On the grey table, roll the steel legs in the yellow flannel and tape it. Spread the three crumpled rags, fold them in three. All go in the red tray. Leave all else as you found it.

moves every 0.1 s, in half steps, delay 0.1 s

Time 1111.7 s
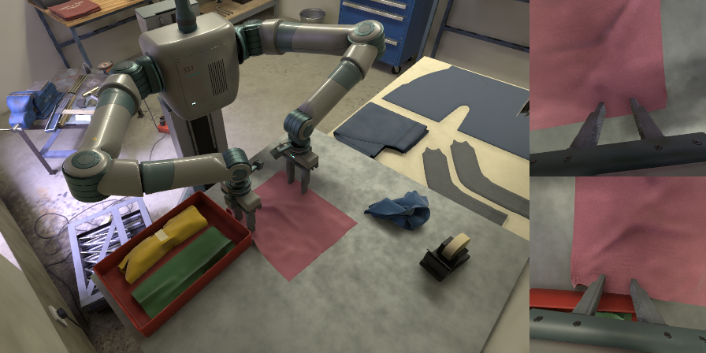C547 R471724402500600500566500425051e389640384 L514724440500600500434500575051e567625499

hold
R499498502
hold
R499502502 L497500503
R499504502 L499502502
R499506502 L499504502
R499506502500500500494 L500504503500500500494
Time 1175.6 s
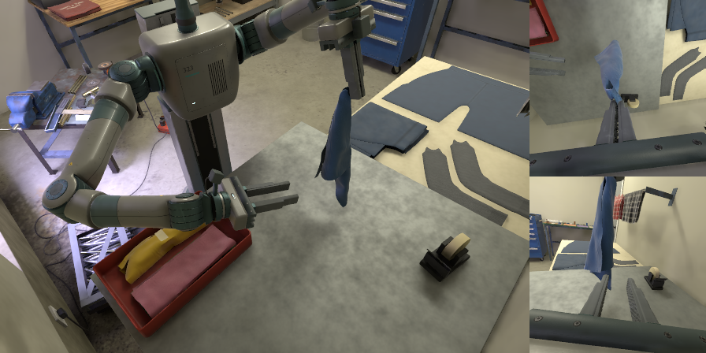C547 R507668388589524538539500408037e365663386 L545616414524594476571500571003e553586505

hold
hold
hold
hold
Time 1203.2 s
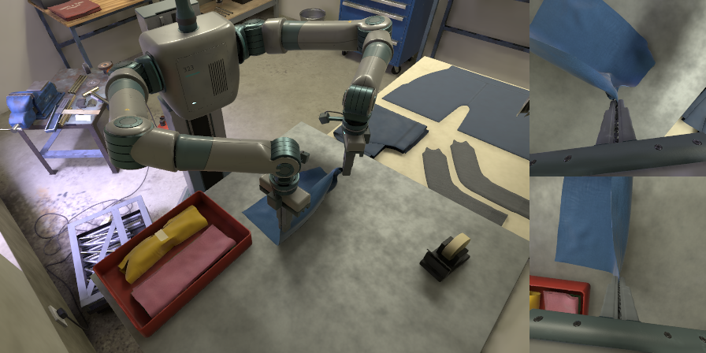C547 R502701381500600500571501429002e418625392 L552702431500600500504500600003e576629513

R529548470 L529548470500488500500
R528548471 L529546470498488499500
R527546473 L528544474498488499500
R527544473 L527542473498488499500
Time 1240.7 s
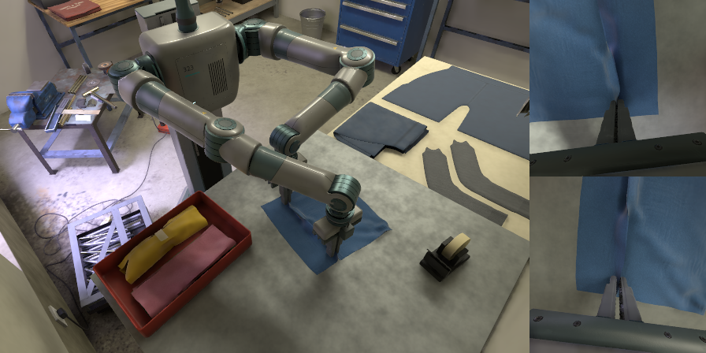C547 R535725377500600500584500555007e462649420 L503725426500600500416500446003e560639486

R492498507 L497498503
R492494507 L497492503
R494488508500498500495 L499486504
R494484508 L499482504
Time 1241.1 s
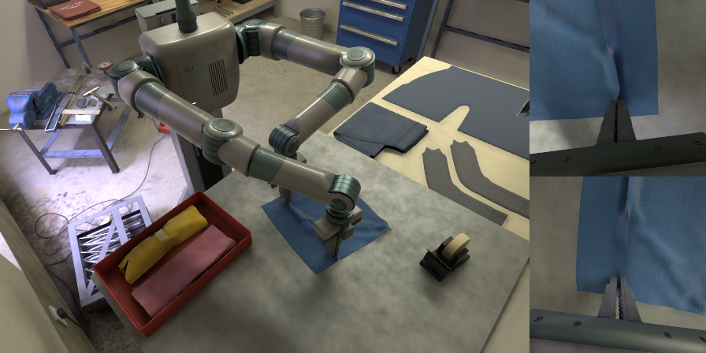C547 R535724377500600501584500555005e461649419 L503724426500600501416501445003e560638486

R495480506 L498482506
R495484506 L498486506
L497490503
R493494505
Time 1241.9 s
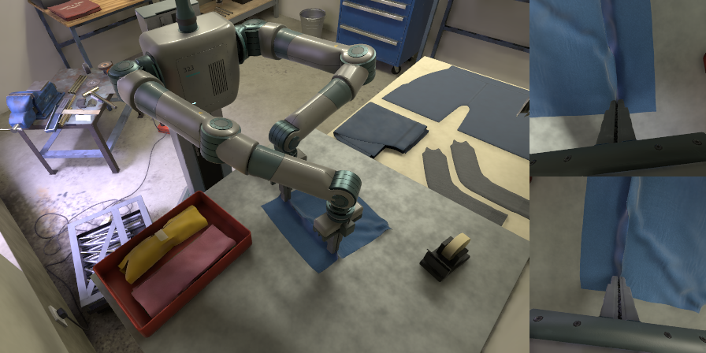C547 R535722378500600501583500556002e460647418 L503721427500600501416501445003e560636487

R493490505500502500504 L497490503500500500504
R495478506 L499480504
R494462508 L498464506
R494452511 L498454509499502502500
R494444511 L497446510
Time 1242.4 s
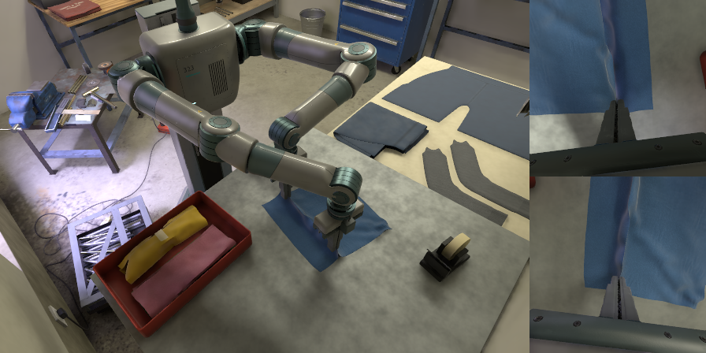C547 R535718378500600501584500555002e460645418 L503718427500600501416501445003e560635487

R494442511498502499500 L498444512
R494442511 L497442513
R494440511500504500500 L497442513500502500500
R493440512 L498440512
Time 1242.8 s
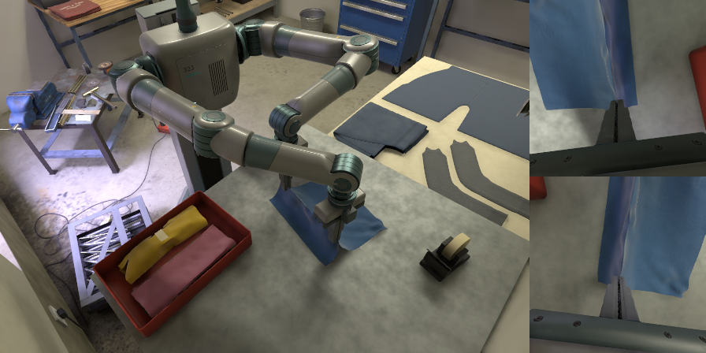C547 R535709379500600500584500554002e457639415 L503709429500600500416500446003e562630489

R493440512500504500500 L498442512500504500500
R491440511500504500500 L500440513500504500500
R490438510500506500500 L500438513500504500500
R488436508 L500438513500504500500
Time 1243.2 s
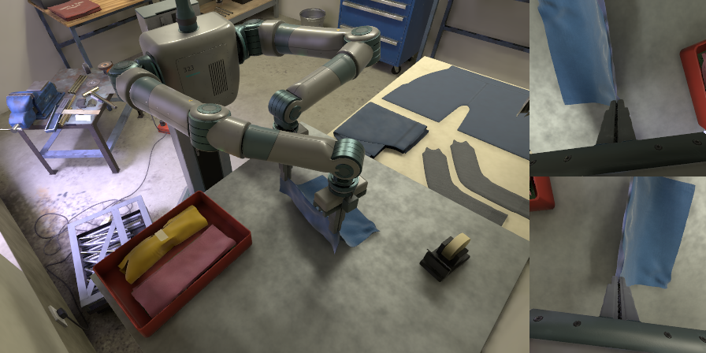C547 R535699381500600500585500552002e456633415 L504699431500600500415499448003e562625492

R487438507500506500500 L498438512500506500500
R486436504500506500500 L498438512501506498500e497464510
R483438505500508500500 L498436512501508498500e495462509
R482436503500510500500 L500434510501510498500
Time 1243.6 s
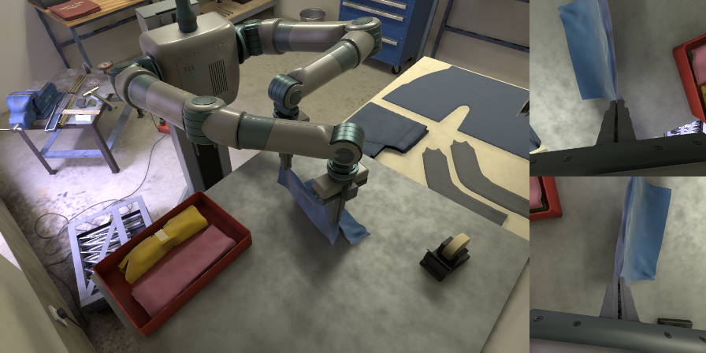C547 R533688382500600500587500549002e454626415 L504688433500600500413500451003e562617494

R480436499500512500500 L498434509500512500500
R478436498500512500500 L498436506500512500500
R475436496500512500500 L498436506500512500500
R471436495500512500500 L495438503500514500500
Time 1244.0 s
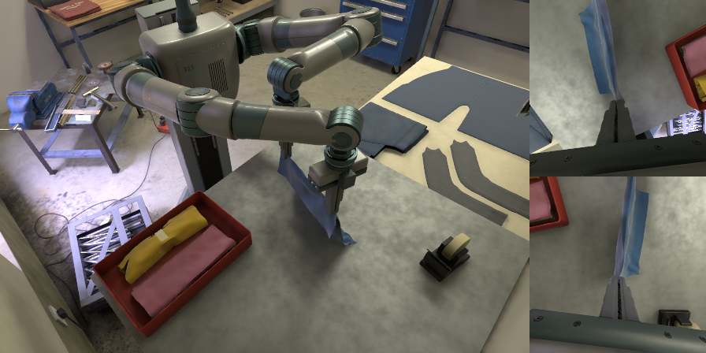C547 R531678381500600500590500543002e452621414 L504678434500600500410500456003e562613496

R466436491500514500500 L493438502500514500500
R462440490500514500500 L492440501500514500500
R458442489500514500500 L490442500500514500500
R452444487500516500500 L487444500500514500500
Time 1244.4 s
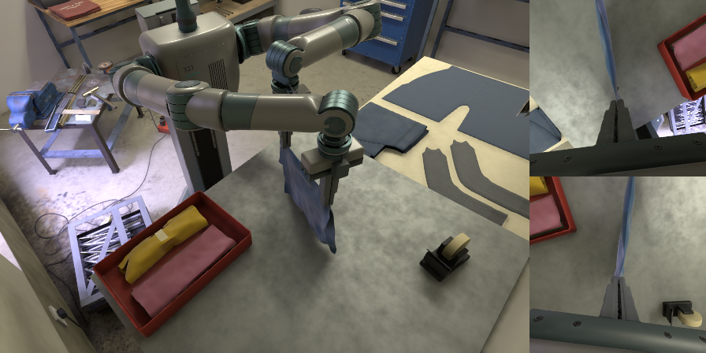C547 R526668380500600500593500537002e448615413 L504668434500600500407500463003e561608497

R447446486500518500500 L485446496500516500500
R438448484502520501500 L481448495500520500500
R434452483502522501500 L478452492500524500500
R430456482500524500500 L476456491500524500500
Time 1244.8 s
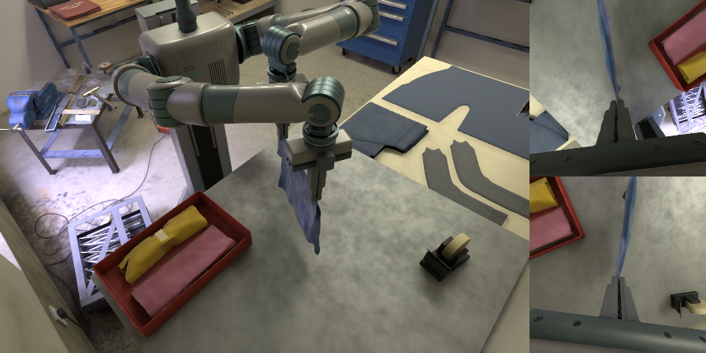C547 R518660377500600500596500527002e440609409 L501660433499600500404499473003e558604496

R425460481500524500500 L475458490500526500500
R419462479500524500500 L472462487500524500500
R415464478502526501500e426478474 L470464486500526500500
R414468477502526501500e426476477 L467468484500524500500
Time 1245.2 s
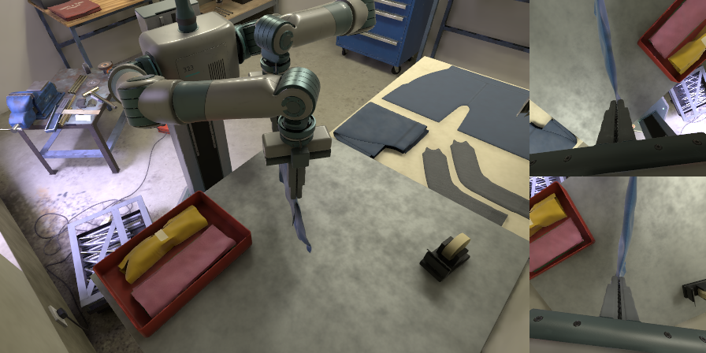C547 R505653373500600500599500513002e428604403 L497653431499600500401499487003e554601493

R412468478500526500500e422478476 L465472482500526500500
R409472479500524500500 L464474481498524499500
R407474479500524500500 L462476480498526499500
R405480478502524501500 L461478479498524499500
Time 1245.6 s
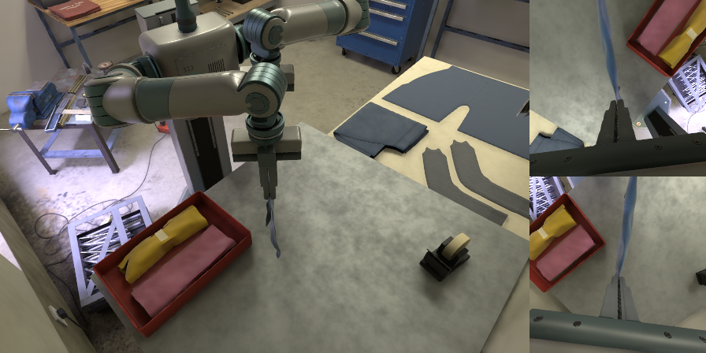C547 R491648369500600500600500498002e414600399 L492648428500600500400500501003e549599489

R405482478502524501500 L460482476500524500500
R405484478502524501500 L459484472500524500500e458494466
R407486479500524500500 L457486471500524500500e454484471
R407488479500524500500 L455488469500524500500e451474478
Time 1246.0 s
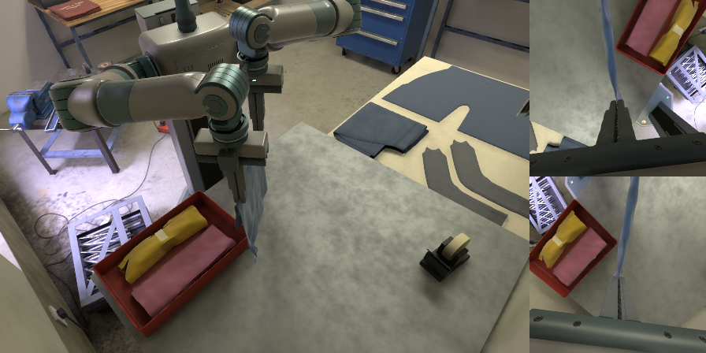C547 R475646365500600500599500484002e399599395 L485646423500600500401500516003e543598484

R405490480500524500500 L455492469500524500500e450480476
R405494480500524500500 L457494468497522500500
R408496480500524500500 L458496466497522500500
R410498481499522502500e427504498 L456498465499522502500
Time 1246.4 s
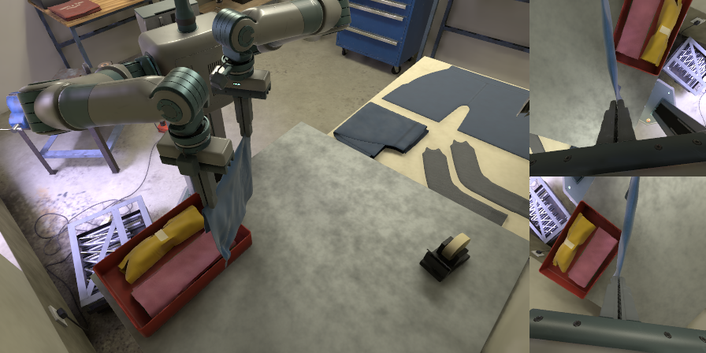C547 R459644362501600500596499471002e384599394 L477644418500600500404500529003e534594480

R411498483500522503500e429504502 L456500465500524500500
R411500483500522503500 L454502465500524500500
R411502483502524501500 L452504464498524499500
R413504484500524500500 L452506464498522499500
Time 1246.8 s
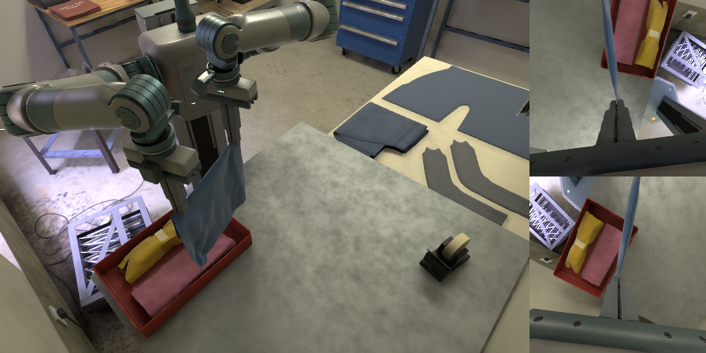C547 R442645358500600500590500457002e368600394 L469645411500600500410500543003e524596473

R414506485500524500500 L453506462500522500500
R417508485500522500500 L455508464499522502500
R419508483499520502500 L454508465499520502500
R422508486499516502500 L454510465497518500500
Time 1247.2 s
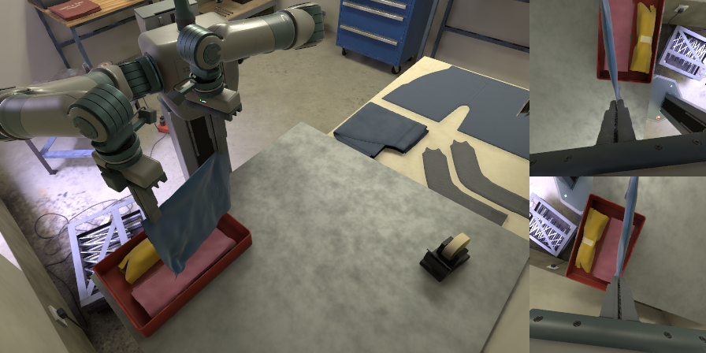C547 R430646355500600500585500447002e359602394 L462646405500600501415499553003e517597469

R423510487499514502500e444514509 L452512467498516499500
R426510490500514500500 L454512468498514499500
R429512489500514500500 L455514469500512500500
R433514490500514500500 L459514472499512502500
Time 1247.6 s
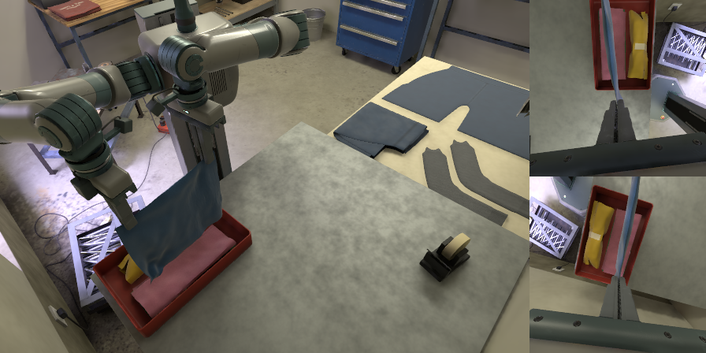C547 R415649352500600500579500439002e346605397 L453648398500600501421500561003e504600463

R439514492500514500500 L462516474499514502500
R447516493500514500500 L465516480497514500500
R453516495500512500500 L467516484498514499500
R460516499499510502500 L470518489498510499500
